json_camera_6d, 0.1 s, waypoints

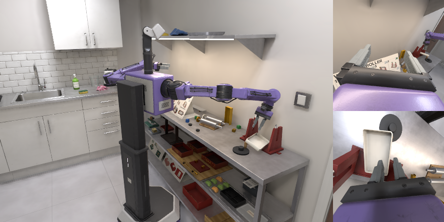R 572 100 1345, -32 90 28, -85 -41 34, 28. L 14 -395 1886, 99 9 -10, -13 39 -91, 94. Base. Camera 691, -2 -94 -33
{"right": {"position": [0.572, 0.100, 1.345], "rotation": [-0.420, 0.132, -0.898, -0.849, -0.407, 0.337], "gripper": 0.028}, "left": {"position": [0.014, -0.395, 1.886], "rotation": [0.044, -0.915, -0.402, -0.126, 0.394, -0.910], "gripper": 0.094}, "base": [0.000, 0.000, 0.000]}

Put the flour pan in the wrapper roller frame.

{"right": {"position": [0.568, 0.120, 1.360], "rotation": [-0.666, 0.115, -0.737, -0.655, -0.564, 0.503], "gripper": 0.028}, "left": {"position": [0.014, -0.396, 1.886], "rotation": [0.044, -0.915, -0.402, -0.127, 0.394, -0.910], "gripper": 0.094}, "base": [0.000, 0.000, 0.000]}
